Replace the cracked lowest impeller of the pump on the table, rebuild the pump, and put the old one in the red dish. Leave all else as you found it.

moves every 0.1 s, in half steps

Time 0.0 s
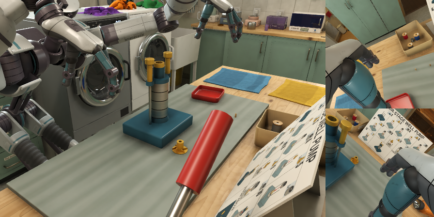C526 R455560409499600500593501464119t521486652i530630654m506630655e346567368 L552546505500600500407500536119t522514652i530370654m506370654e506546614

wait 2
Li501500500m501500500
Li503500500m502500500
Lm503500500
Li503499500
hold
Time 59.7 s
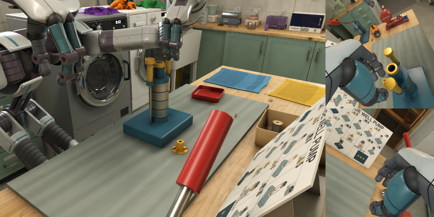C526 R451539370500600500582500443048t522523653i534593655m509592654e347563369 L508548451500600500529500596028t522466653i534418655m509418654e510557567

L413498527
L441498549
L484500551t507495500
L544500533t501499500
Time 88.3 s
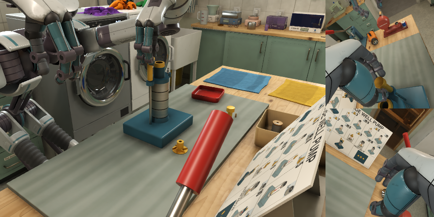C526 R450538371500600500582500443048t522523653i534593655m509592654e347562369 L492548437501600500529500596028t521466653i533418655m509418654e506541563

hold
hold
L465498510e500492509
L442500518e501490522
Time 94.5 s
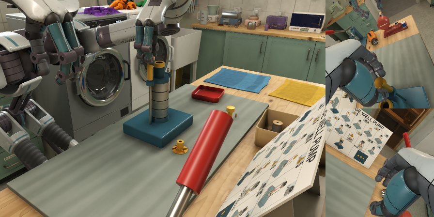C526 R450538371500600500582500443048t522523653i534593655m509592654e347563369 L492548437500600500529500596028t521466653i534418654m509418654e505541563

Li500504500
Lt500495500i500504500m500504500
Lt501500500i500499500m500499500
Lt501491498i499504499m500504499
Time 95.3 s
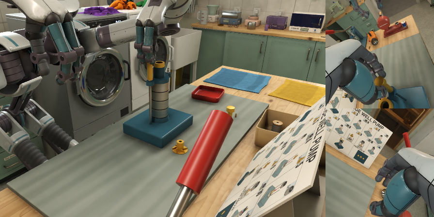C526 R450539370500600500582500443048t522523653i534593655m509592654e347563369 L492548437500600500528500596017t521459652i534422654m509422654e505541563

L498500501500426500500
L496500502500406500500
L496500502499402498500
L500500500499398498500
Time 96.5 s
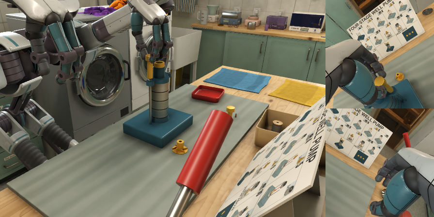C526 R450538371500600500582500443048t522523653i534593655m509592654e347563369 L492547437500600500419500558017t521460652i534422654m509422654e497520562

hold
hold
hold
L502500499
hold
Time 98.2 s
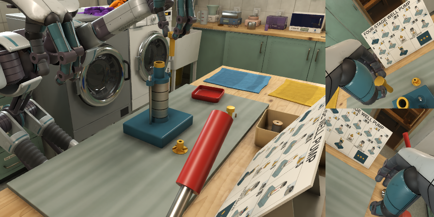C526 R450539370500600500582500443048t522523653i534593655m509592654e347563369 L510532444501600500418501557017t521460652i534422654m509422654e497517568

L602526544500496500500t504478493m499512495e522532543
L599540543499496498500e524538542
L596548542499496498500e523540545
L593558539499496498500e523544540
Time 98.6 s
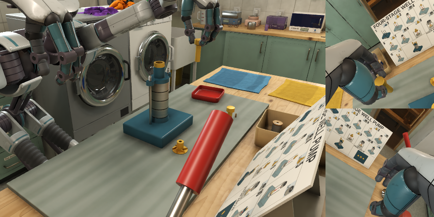C526 R450539370500600500582500443048t522523653i534593655m509592654e347563369 L530539453501600500416501555017t522460653i534422654m509423654e501524577

L587564537499496498500e521544536
L587568535499496498500e519542535
L585568536499496498500
L586566538499496498500
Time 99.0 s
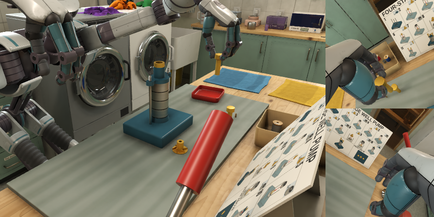C526 R450539370500600500582500443048t522523653i534593655m509592654e347563369 L548552460502600499415502552017t522460653i534422654m509423654e505533583

L585568536499496498500
L582570535499496498500
L574572532499496498500e511538524
L557578524
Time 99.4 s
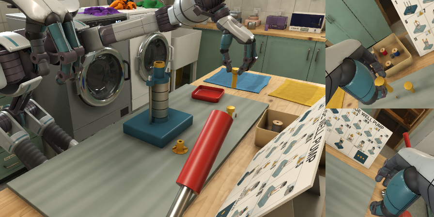C526 R450539370500600500582500443048t522523653i534593655m509592654e347563369 L565567467502600499413502550017t522460653i534422654m509423654e508542588

L536582516
L518574510
L508554503
L499528498
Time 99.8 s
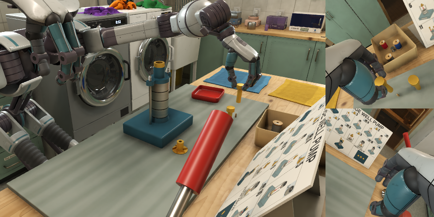C526 R450539371500600500582500443048t522523653i534593655m509592654e347563369 L570581470503600499413503550017t522460653i534422654m509423654e510550591

hold
Lt502478493i497513496
L498498501
hold
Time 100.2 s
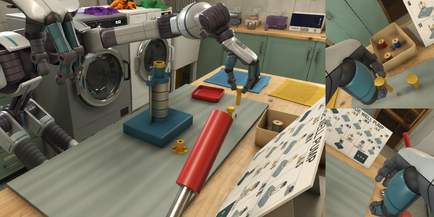C526 R450539370500600500582500443048t522523653i534593655m509592654e347563369 L570583469503600499413503550017t521460653i533422654m508423654e510551591

L500508500e500496500
L501520502502500504500
L501528502
L501534502
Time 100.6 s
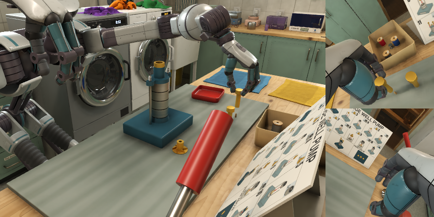C526 R450539370500600500582500443048t522523653i534593655m509592654e347563369 L570586470501600500413501550017t521460653i533422654m508423654e510552592

L500534500
L500536500
L500532500
L500530500
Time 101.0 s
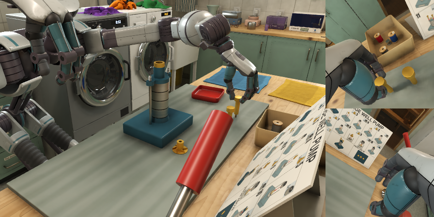C526 R450539370500600500582500443048t522523653i534593655m509592654e347563369 L570593470501600500413501550017t521460653i533422654m508423654e511556592

L500522500498500501500e502508504
L500512500e501502502
Le500496500
hold
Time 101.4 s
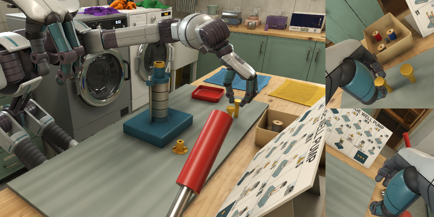C526 R450538371500600500582500443048t522523653i534593655m509592654e347563369 L570596470501600499413501550017t521460653i533422654m508423654e511556593

hold
R513502518t500501500i500499500m500499500 Lt501483495i499510497m500507497
R527504540t500504500i500498500m500498500 Lt500494498i500503499m500503499
R543506564t500501500i500499500m500499500 L501500502t500501500i500499500m500499500
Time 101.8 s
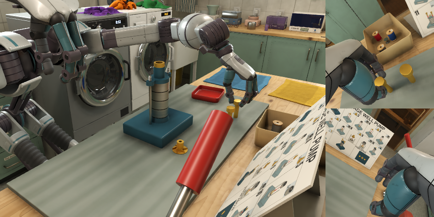C526 R452539374500600500582500443047t522524653i534592655m509591654e349562368 L569596469501600499413501550018t521461653i534422654m508423654e511556593

R550506576 L501496502
R556506584e561486503 L500478500i499499500m500499500
R558508588e555472505 L498456501t500501500i500499500m500499500
R556506589e552466507 L492430506t500502500i500497500m500497500
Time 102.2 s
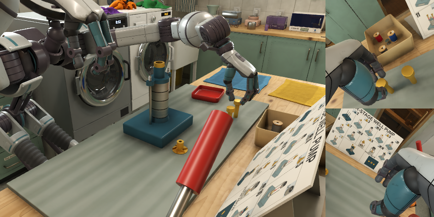C526 R463540390500600500582500443046t521525653i534591655m509591654e361559369 L570592470501600499413501550021t521462653i533421654m508421654e511555593

R554504589e551460510 L482412513t500507500i500493500m500493500
R554508589e559464513 L465412525502502499500t500510500i500490500m500490500
R556508589e558460515 L453416533503504501500t500512500i500489500m500488500
R558508588502502499500e559460517 L447418538501506502500t500512500i500489500m501488500
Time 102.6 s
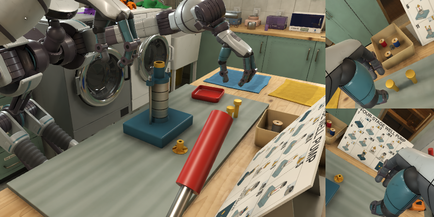C526 R474542408499600500582500443046t521525653i534591655m509591654e372552371 L563575474501600500414501551041t521472653i533411654m508411654e509546596

R558506588e566466520 L444420541501506502500t501512500i500489500m501488500
R556506589e574472523 L441422545501506502500t501511500i500490500m500490500
R556506589e576472527 L440422543501506502500
R555506587e564462528 L442422542t500504500
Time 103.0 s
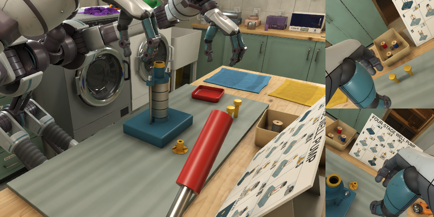C526 R486543426500600500582500442046t521525653i534591655m509591654e387545376 L552559483501600499416501554067t522485653i533398655m509398654e506539605

R555508585e563460532 L441426540501504502500
R550506576e558468530 L443426539501506502500
R543506564 L449432537
R533510547 L461448529501504502500
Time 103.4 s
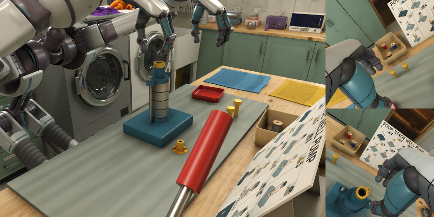C526 R496544442499600500582500442046t521525653i534591655m509591654e399538382 L541544491501600499418501557069t521486653i533397655m509397654e503533612

R522514534 L471462518
R512512516 L486480509
hold
R500500500
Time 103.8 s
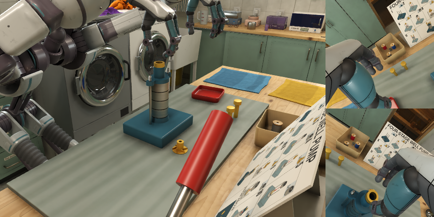C526 R499546446500600500582500442046t521525653i534591655m509591654e404538384 L537539493500600500418500558069t521486653i533397655m509397654e502531613

hold
hold
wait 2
L499502498
hold
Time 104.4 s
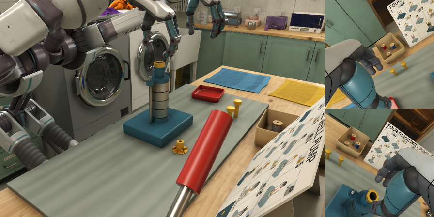C526 R499546446500600500582500442046t521525653i534591655m509591654e404538384 L537539493500600500418500558069t521486653i533397654m509397654e502531613

hold
hold
R499516503t500501500i500498500m500498500
R498532505500498500500i500499500m501500500
R498548505t500507499i500496499m500497499
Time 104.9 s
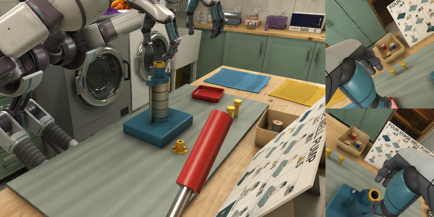C526 R499549447500600500582500443044t522525653i534590655m509590654e403539384 L537540493500600500418500558069t521486653i533397655m509397654e502531613

R500550500t500501500i500498500m500499500
R500546500t500501500
R500536500t501509498i499495499m500495499
R500520500t500500501i500499500m500499500
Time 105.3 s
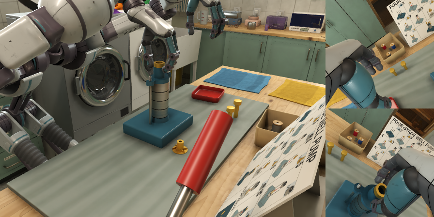C526 R499558447500600500582500443038t522529653i534587654m509588654e403544382 L537540493500600500418500558069t521486653i533397654m509397654e502531613

Rt500504500i500498500m500498500
R500500500t499495501i500503501m500502501
hold
Ri500502500
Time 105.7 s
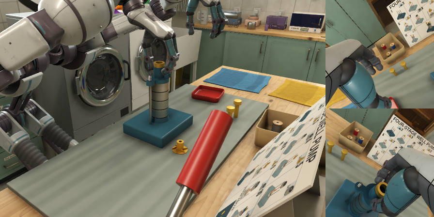C526 R499559447500600500582500443038t521529653i533587655m509587654e402544382 L537540493500600500418500558069t521486653i533397655m509397654e502531613

Rt500504500i500496500m500496500
R500502500i500495500m500495500
Rt500505500i500495500m500495500
Rt500504500i500495500m500499500
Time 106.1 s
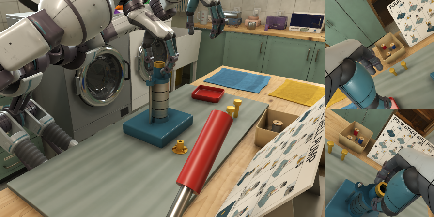C526 R499559447500600500582500443031t522532653i533583655m509584655e402545382 L537540493500600500418500558069t521486653i533397654m509397654e502531613

Rt500499500i500499500
Rt501508498i500496499m500495498
Rt501517496i499492498m500491497
Rt501517496m500491497
Rt501517496i499491498m500491497
Rm499490497
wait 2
R500490500
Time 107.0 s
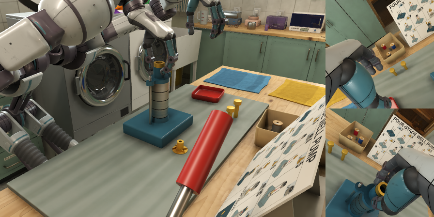C526 R499559447500600500582500443027t522534653i534581655m508583654e402545382 L537540493500600500418500558069t521486653i533397654m509397654e502531613

R498470501
R498452501t501518495
R498444501t502521494i498491497m500489496
R498452501t502523493i498489497m500488495
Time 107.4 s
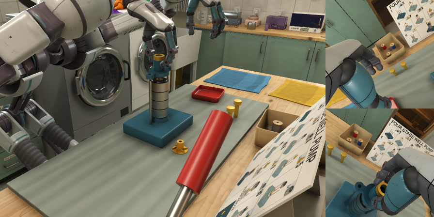C526 R499552447500600500582500443027t522535653i534581655m508583655e403541383 L537540493500600500418500558069t521486653i533397655m509397654e502531613

Rt502524492m500487495
R500492500
hold
hold
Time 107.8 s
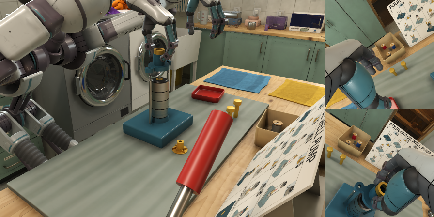C526 R499549447500600500582500443026t522535653i534581655m509583654e404540384 L537540493500600500418500558069t521486653i533397655m509397654e502531613

R495492489 L492502493500492500500
R491486476e479494492 L485502483500482500500
R487486462499500498500 L475504470500472500500
R485492452 L470504463502466499500e493464461
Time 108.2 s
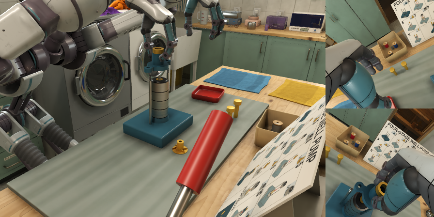C526 R497548443500600500582500443026t522535653i534581655m509583655e400540382 L535540490499600500413500549069t521486653i533397654m509397654e502529610

R482498442 L466506460502462499500
R481498434 L466506459501460497500
R480502428500498500500 L466506459501460497500
R479510426 L466506460500462500500
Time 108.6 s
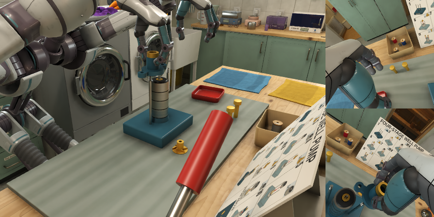C526 R494548430500600500583500444026t522535653i534581655m509583655e391543378 L528542482500600500403500523069t521486653i533397654m509397654e500522599

R478524429 L469506461500462500500
R481534436 L468506460500462500500
R483546444 L466506460502460499500e484468426
R486556451499500498500e445532481 L466506460502464499500
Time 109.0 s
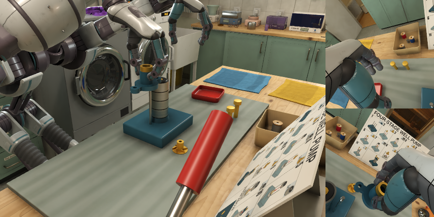C526 R490555417500600500583500444026t522535653i534581655m509583655e381550373 L522543474500600499400500496069t521486653i533397654m509397654e498517585

R488564459 L466506460502484499500
R490566463 L466504460500506500500
R489566467500498500500 L469506461501524502500
R489568467 L469506461500534500500
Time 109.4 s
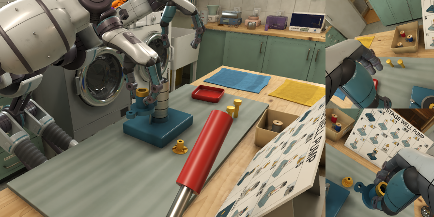C526 R488569409501600500583499444026t522535653i534581655m509583655e371557370 L515544466500600500400500495069t521486653i533397654m509397654e497516577

R490568465 L467506462500540500500e505506496
R490568463 L466506460500540500500
R488566464 L466506460498540501500
R489566466 L466508460498540501500
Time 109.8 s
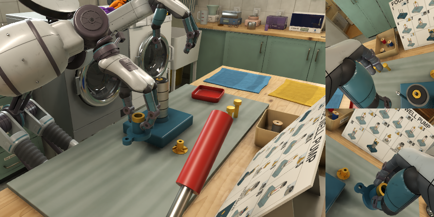C526 R486583401501600500583499445025t523536652i533578654m509583655e363563369 L508545458501600501403500522069t521486653i533397654m509397654e498518575

R492568468 L470508463498540501500
R493566475499500498500 L472510467498538501500e508518494
R494562483t500522493m500486494 L475514470498538501500e510520502
R495552489 L478520475498536501500
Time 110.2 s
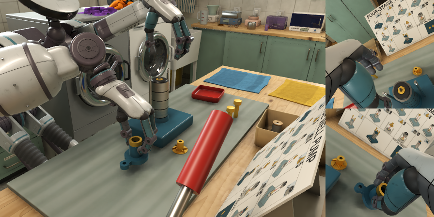C526 R484597396501600500583499445025t523536652i533578654m509583655e356569368 L503548450501600500412500548069t521486653i533397654m509397654e500521574

R498540496 L479540479499526503500
R499530498 L483562482501512502500
R502516499 L490580487500504500500
L496584495e515536504
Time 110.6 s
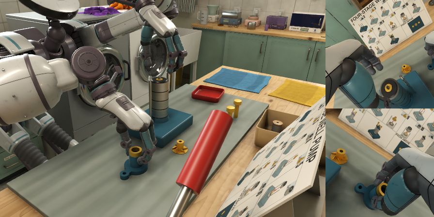C526 R484603395502600500583498445024t522536652i533578654m509583654e354570368 L499558446500600501419500558069t521486653i533397654m509397654e503528572

L500574500e514532511
L503554501e510524507
L500530500e505514502
hold
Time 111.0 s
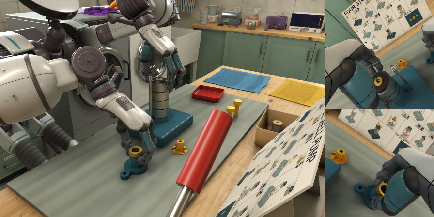C526 R484603395502600499583498445024t522536652i533578654m509583654e354571368 L499570447501600500419500558069t521486653i533397654m509397654e505533573

hold
hold
Rt500517495i499494498m500489496 L499502498t500497500i500502500m500501500
Rt500506499i500498499m500496499 Lt500494500i500505500m500504500
Rt500499500i500501500m500501500 Lt500494500
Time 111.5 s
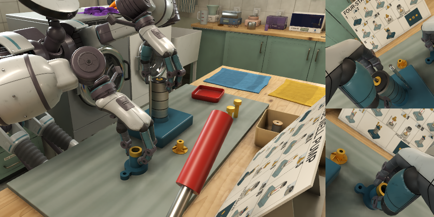C526 R484603395502600499583498445025t522535652i534579654m509583654e354571368 L499571446500600500419500558065t522484653i533399655m509398654e505534573

R498500501 Lt500495500i500505500m500504500
R498482501t500499500i500501500 Lt500496500i500505500m500504500
R497460499i500501500m500501500e507482501 Li500505500m500504500
R497432499t500497500i500503500m500502500e507472501 L500500500t500502500i500505500m500504500
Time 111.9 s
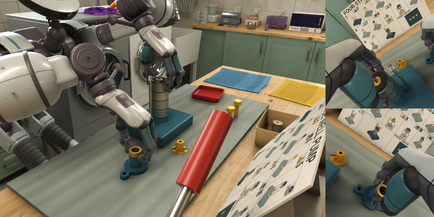C526 R484600395502600500583498445029t522533653i534580654m509585655e355569368 L499571446500600500419500558055t521480653i533405655m509404654e505534573

R494414501t500495500i500508500m500505500 Li501500500m501504500
R487404501t499495500m500503499 Li500499500m501504501
R478406501501500502500t499496500m500501499 Lm500504501
R470404501m500499500 Lt500494500i499503500m500501500
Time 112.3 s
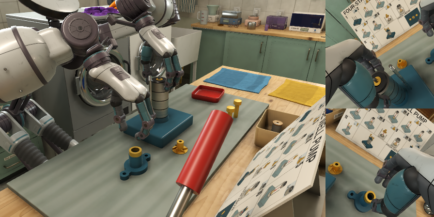C526 R482582395502600500583499445039t522529653i534588654m509589654e356564368 L499571446500600500419500558056t521482653i534405655m509407655e505534573

R462404500m500500501 L498498501t501484498i499509499m499505498
R460404499501502502500 L498480501t502475496i499513498m500509497
R460406499e500468504 L500460500t502474495i499513497m499512496
R463412502499502503500 L500436500t502474495i499515497m500514496
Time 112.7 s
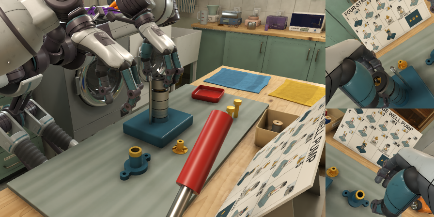C526 R474562395501600500583499444040t521528653i534588654m509589655e355559369 L499567446500600500419500558051t522478653i533408654m509407654e504532573

R465420501 L500426500e486464498
R471436500 L500428500e485462496
R478454499 L500448500e488470497
R489478501 L500474500e495488498
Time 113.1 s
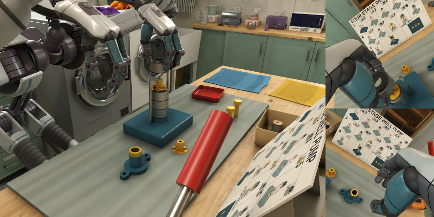C526 R468549395501600500583499444041t521528653i534588654m509589655e355554369 L499554446500600500419500558050t522479653i534408654m509408654e502526572

hold
hold
R502500499
hold
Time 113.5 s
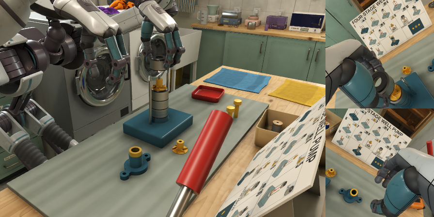C526 R468548395500600500583500444041t521528653i534588654m509589655e356554369 L499553446500600500419500558050t522479653i534408654m509408654e501525572

hold
hold
L499498498
hold
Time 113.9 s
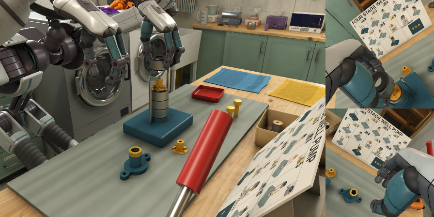C526 R468548395500600500583500444041t521528653i534588654m509589655e356554369 L499553446500600500419500558050t522479653i534408654m509408654e501525572

L498498501
hold
hold
L500498500
R506500508500504500500t500502501i500498501m500496500 L506496508
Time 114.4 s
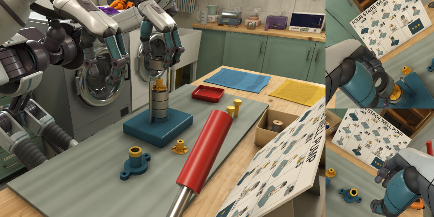C526 R468548395500600500583500444041t521528653i534588654m509589655e356554369 L499553446500600500419500558050t522479653i534408654m509408654e501525572

R516500526500512500500t500504501i500496501m500494500 L514490525
R529500548500520500500i500496500 L527488549
R537500567499528498500t500505500i500494500m500495500 L540492572e508508571
R545500578497532499500t500503499i500497499m500498499 L546502586t501473494m499512497e511516590
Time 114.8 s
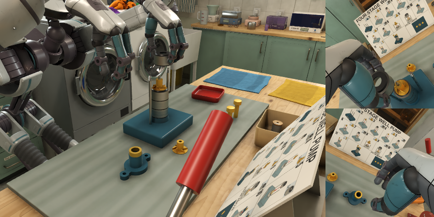C526 R472548403501600500575499434031t522532654i534584655m509583655e365551370 L503551454501600500419500558050t522479653i534408654m509408654e503526580

R547500582498536501500t501510498i499494499m500495498 L551512596e509524597
R548498581500532500500t500502500i500498500m500499500e599456529 L550530594e509534597
R548500581500524500500t500505499i499497500m500497500e581444533 L546554587
R548500579497506499500t501512496i499493498m499493498e565448532 L537574571
